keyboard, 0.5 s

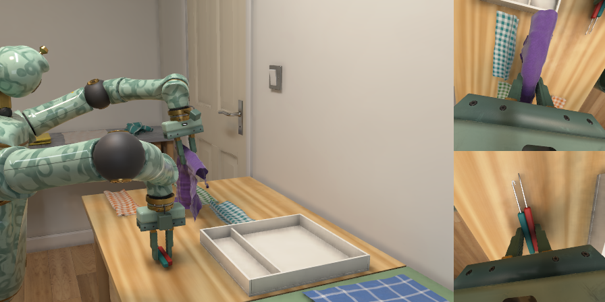R -165 500 1111, -1 100 0, 92 1 39, 24. L -117 325 1388, 16 99 -4, -91 13 -39, 25. Base. Camera 521, 0 21 98, 100 1 0

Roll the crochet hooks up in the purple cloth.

R> a1 f5 x2 L> d3 f2 s6 x3
